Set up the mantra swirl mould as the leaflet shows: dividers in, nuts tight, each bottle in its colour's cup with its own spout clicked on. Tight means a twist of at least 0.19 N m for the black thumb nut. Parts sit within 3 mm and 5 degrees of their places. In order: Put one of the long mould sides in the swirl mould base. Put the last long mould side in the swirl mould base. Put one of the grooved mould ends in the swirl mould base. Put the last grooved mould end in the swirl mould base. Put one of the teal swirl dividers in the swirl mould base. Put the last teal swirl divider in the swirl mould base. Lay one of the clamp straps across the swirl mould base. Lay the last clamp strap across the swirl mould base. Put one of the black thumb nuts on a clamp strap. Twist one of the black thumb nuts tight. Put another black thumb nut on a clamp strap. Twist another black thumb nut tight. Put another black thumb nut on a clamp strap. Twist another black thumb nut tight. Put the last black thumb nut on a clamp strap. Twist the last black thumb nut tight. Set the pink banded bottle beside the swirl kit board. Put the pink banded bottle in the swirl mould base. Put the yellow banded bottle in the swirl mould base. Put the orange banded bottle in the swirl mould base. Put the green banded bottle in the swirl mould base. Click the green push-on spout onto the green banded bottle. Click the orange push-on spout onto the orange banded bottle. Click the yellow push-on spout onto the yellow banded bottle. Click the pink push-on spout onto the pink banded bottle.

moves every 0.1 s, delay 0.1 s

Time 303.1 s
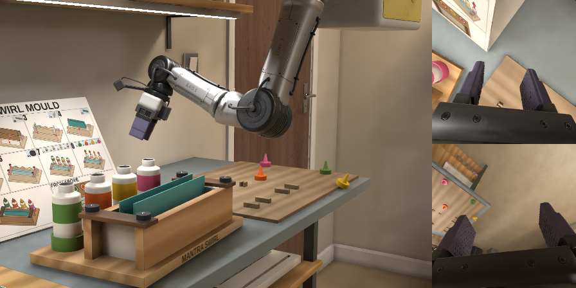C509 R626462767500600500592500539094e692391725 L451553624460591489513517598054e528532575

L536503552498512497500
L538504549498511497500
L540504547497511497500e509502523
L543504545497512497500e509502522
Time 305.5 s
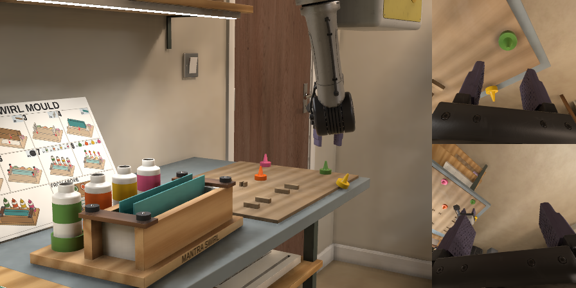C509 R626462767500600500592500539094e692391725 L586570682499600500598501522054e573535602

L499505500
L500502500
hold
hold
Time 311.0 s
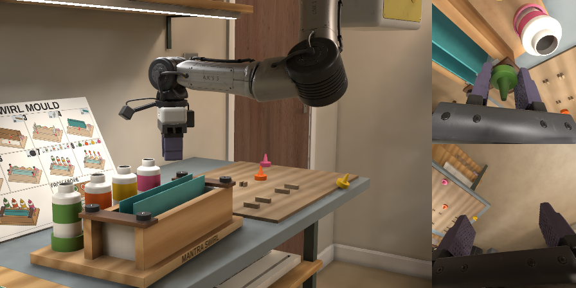C509 R626462767500600500592500539094e692391725 L473555557500600500477500597035e547506520

L460491453499484500500
L459490453499483500500
L459491453499483500500
L459491453499484500500
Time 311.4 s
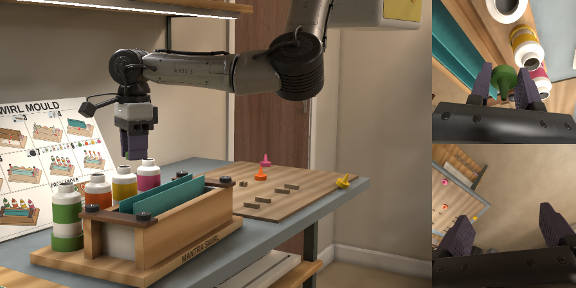C509 R626462767500600500592500539094e692391725 L458551539500600500456500590035e537504520

L459491454499484501500
L460491454499484501500
L463495458499485500500
L468501464499486500500
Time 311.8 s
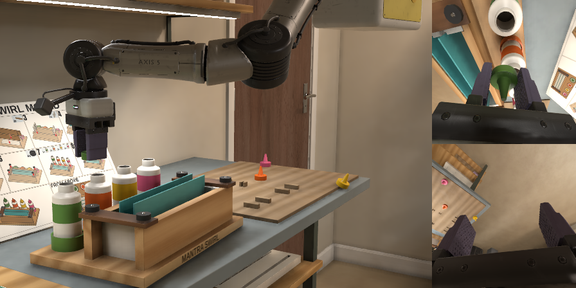C509 R626462767500600500592500539094e692391725 L438547516500600501433500574035e522498521

L481513478499492500500
L492523490
L499521498
L500512501
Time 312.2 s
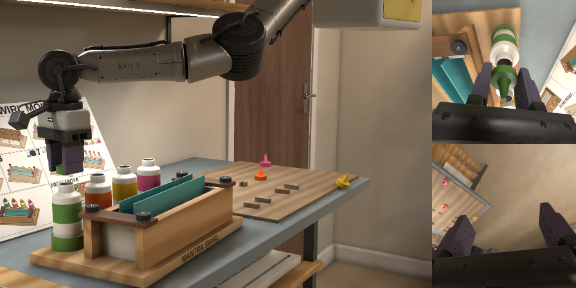C509 R626462767500600500592500539094e692391725 L431553508500600500426500567035e510495525

L500505500
L500502500
hold
hold
L500504500
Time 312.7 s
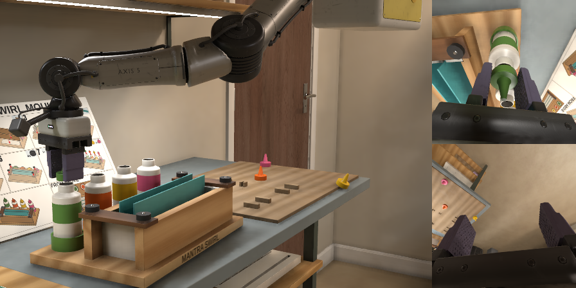C509 R626462767500600500592500539094e692391725 L431555508500600500426500567035e509496526

L499508499
L499509499
L500508500
hold
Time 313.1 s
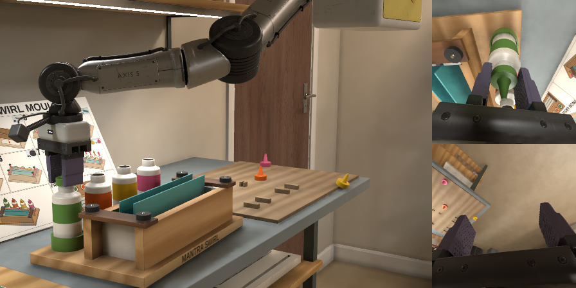C509 R626462767500600500592500539094e692391725 L430557508500600500426500567035e508496527

hold
hold
hold
L500502500
L500505500
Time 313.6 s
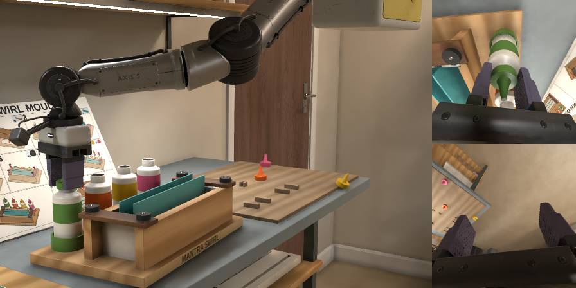C509 R626462767500600500592500539094e692391725 L431559508500600500426500567035e508497527

L500506500
L501506500
L501507500
L501507500
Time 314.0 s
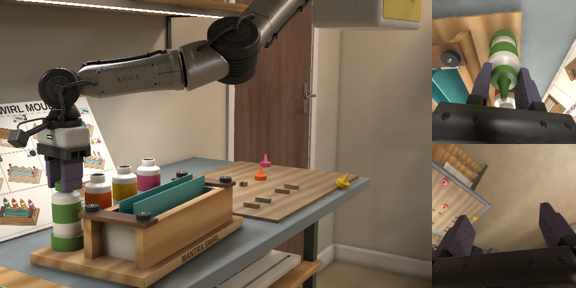C509 R626462767500600500592500539094e692391725 L430560508500600500426500567035e508497528

L502508501
L502507501
L502505501
L502502501
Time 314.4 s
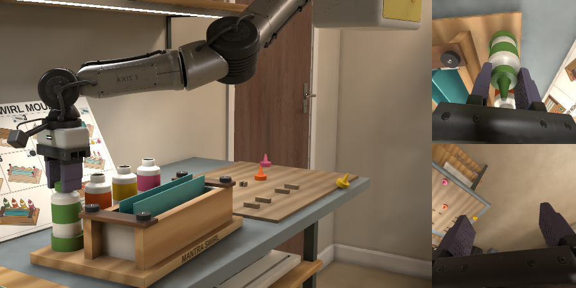C509 R626462767500600500592500539094e692391725 L430560507500600500426500567035e507497528

L502499501
L502497501500499500500
L500496500
hold
